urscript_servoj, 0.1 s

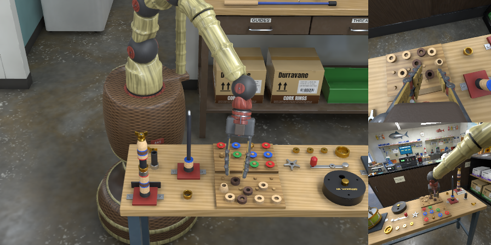R joints -18 13 38 77 -32 38 71, 715 123 68, 39 -22 -90, -50 -87 -1, 43. Torso joints 52. Base. Camera 1798 -462 1153, -76 28 -59, 34 94 0
servoj([-0.3063, 0.2224, 0.6623, 1.3467, -0.5602, 0.6546, 1.2358])
rq_move(172)
set_torso([0.052])
set_base([0.000, 0.000, 0.0000])

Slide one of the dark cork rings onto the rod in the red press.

servoj([-0.3074, 0.2274, 0.6722, 1.3466, -0.5711, 0.6421, 1.2497])
set_base([0.000, 0.000, 0.0001])
